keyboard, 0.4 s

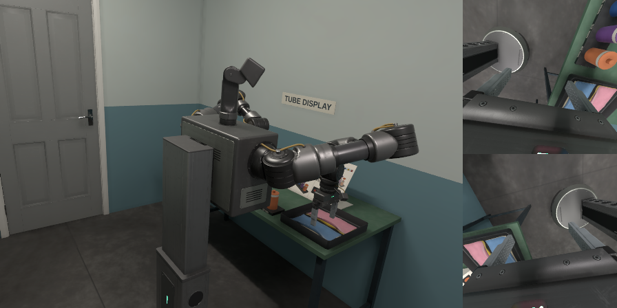R 410 594 1133, 0 100 0, -80 0 -60, 110. L 151 595 1477, 0 100 0, 80 0 60, 110. Base. Camera 1636, 2 30 95, 100 -7 0

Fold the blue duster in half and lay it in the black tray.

esc
